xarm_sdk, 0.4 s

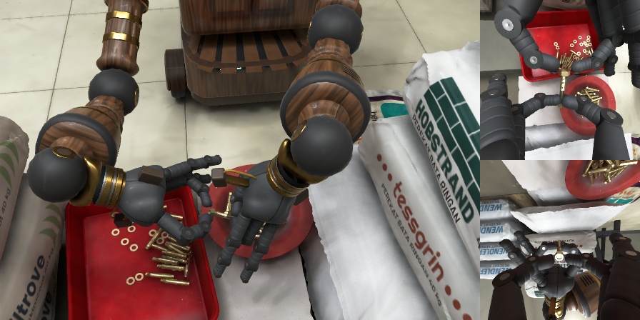R 688 -129 367, 5 88 -47, -100 4 -2, 15, tips 0 -17 129, 23 83 143, 0 15 130, -23 88 140. L 693 -95 342, -14 -47 -87, -99 11 10, 0, tips 0 11 128, 23 -88 141, 0 -6 129, -23 -88 141. Camera 1101 -125 992, -63 6 -77, 11 99 -1
right.set_servo_cartesian([687.7, -128.7, 366.9, -177.2, 61.9, -89.9])
right.set_gripper_position(98)
right.move_thumb(0.0, -17.2, 128.8)
right.move_index(23.0, 82.6, 142.6)
right.move_middle(0.0, 15.0, 130.5)
right.move_ring(-23.0, 88.2, 140.3)
left.set_servo_cartesian([692.6, -95.1, 342.1, 173.6, -28.8, -93.3])
left.set_gripper_position(0)
left.move_thumb(0.0, 11.3, 128.1)
left.move_index(23.0, -87.5, 140.9)
left.move_middle(0.0, -5.9, 129.4)
left.move_ring(-23.0, -87.5, 140.9)

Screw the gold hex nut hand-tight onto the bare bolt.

right.set_servo_cartesian([688.6, -129.2, 365.7, -125.0, 36.0, -25.2])
right.set_gripper_position(107)
right.move_thumb(0.0, -17.1, 128.9)
right.move_index(23.0, 100.8, 130.3)
right.move_middle(0.0, 15.7, 130.4)
right.move_ring(-23.0, 101.4, 130.1)
left.set_servo_cartesian([692.6, -95.0, 342.2, 173.6, -28.8, -93.3])
left.move_thumb(0.0, -0.5, 120.4)
left.move_index(23.0, -87.3, 141.1)
left.move_middle(0.0, 12.1, 116.4)
left.move_ring(-23.0, -87.3, 141.1)
